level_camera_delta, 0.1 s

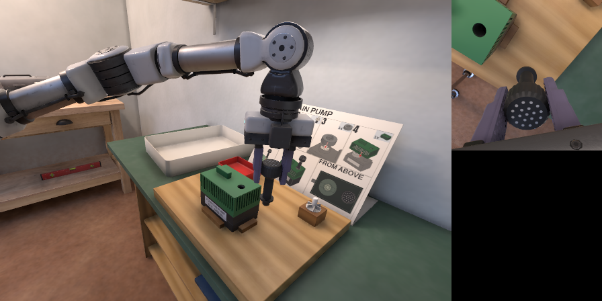R 93 208 366, 0 100 1, 100 0 -5, 39. Base. Camera 1259, 2 39 92, 100 -4 0

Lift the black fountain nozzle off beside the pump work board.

R506547491500536500491 B500500500
